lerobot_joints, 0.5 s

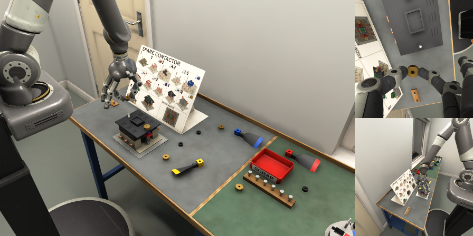R joints 17 26 26 135 -35 28 -140, 429 43 171, 0 0 -100, -97 25 0, 19, tips 0 -25 175, 30 99 175, 0 18 177, -30 95 176. Torso joints 825. Base. Camera -90 -890 831, 52 60 -60, 75 -66 -1
{"j1.pos": 17.1, "j2.pos": 25.9, "j3.pos": 25.7, "j4.pos": 135.0, "j5.pos": -35.5, "j6.pos": 27.6, "j7.pos": -140.0, "grip.pos": 13, "thumb_x.pos": 0.0, "thumb_y.pos": -24.6, "thumb_z.pos": 175.4, "index_x.pos": 30.3, "index_y.pos": 98.5, "index_z.pos": 175.1, "middle_x.pos": 0.0, "middle_y.pos": 18.1, "middle_z.pos": 177.1, "ring_x.pos": -30.3, "ring_y.pos": 94.9, "ring_z.pos": 175.9, "t1.pos": 824.8, "forward.pos": 0.0, "left.pos": 0.0, "turn_left.pos": 0.0}

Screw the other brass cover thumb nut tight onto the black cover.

{"j1.pos": 21.2, "j2.pos": 28.5, "j3.pos": 23.0, "j4.pos": 139.6, "j5.pos": -43.9, "j6.pos": 20.3, "j7.pos": -155.8, "grip.pos": 3, "thumb_x.pos": 0.0, "thumb_y.pos": -13.9, "thumb_z.pos": 172.0, "index_x.pos": 30.3, "index_y.pos": 98.2, "index_z.pos": 175.3, "middle_x.pos": 0.0, "middle_y.pos": 2.6, "middle_z.pos": 171.1, "ring_x.pos": -30.3, "ring_y.pos": 94.9, "ring_z.pos": 175.8, "t1.pos": 825.4, "forward.pos": 0.0, "left.pos": 0.0, "turn_left.pos": 0.0}
